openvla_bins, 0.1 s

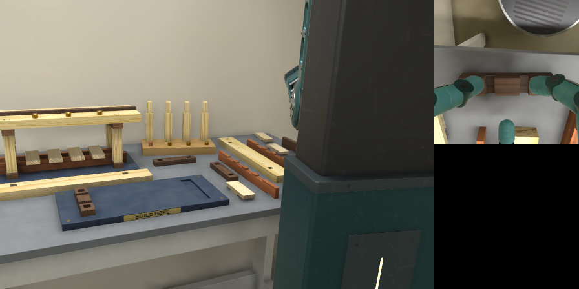R 262 67 1074, -5 96 28, -100 -6 2, 55, tips 0 -36 153, 31 18 152, -31 18 153. Base. Camera 425, 5 -96 -28

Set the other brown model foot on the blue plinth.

128 133 129 128 128 128 95 128 128 128 128 128 128 128 128 128 128 128 128
